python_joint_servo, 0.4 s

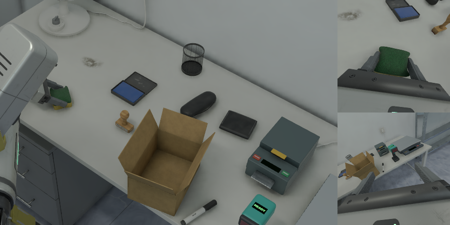R joints -2 38 51 142 -97 85 -1, 361 -320 1078, 86 40 -33, 40 -91 -5, 110. L joints -28 0 73 123 -113 77 -48, 206 509 804, 77 12 -63, 15 -99 0, 73. Torso joints 359. Camera 299 -948 2250, 14 67 -73, 99 -14 6
right.servo_j([-0.027, 0.670, 0.896, 2.484, -1.687, 1.478, -0.011])
right.gripper.move(0.110)
left.servo_j([-0.483, 0.006, 1.277, 2.143, -1.976, 1.351, -0.831])
left.gripper.move(0.073)
torso.move(0.359)

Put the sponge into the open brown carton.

right.servo_j([-0.026, 0.671, 0.899, 2.480, -1.684, 1.479, -0.013])
left.servo_j([-0.484, -0.001, 1.276, 2.154, -1.983, 1.356, -0.827])
left.gripper.move(0.072)
